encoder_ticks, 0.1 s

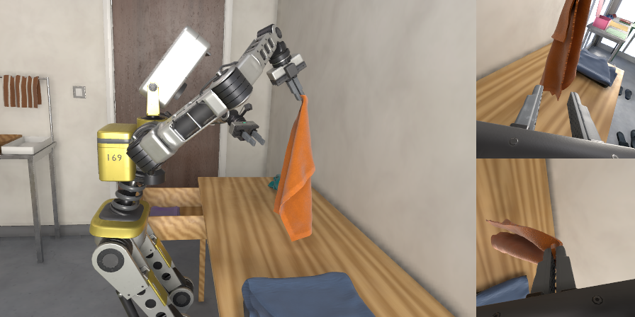R joints 131 21 -85 73 -82 93 135, 511 -72 1291, 56 12 -82, 81 14 57, 4. L joints 73 77 -62 129 108 -35 -15, 421 131 1094, 46 -81 -37, -87 -50 0, 34. Torso joints 376. Base. Camera 171 -1209 1363, 13 96 -24, 99 -12 5
3536,2286,1085,2878,1111,3112,3584,4,2879,2920,1346,3515,3281,1655,1879,34,376,0,0,2048

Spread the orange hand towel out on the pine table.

3536,2287,1085,2878,1111,3112,3586,0,2879,2920,1346,3515,3281,1655,1879,34,376,0,0,2048
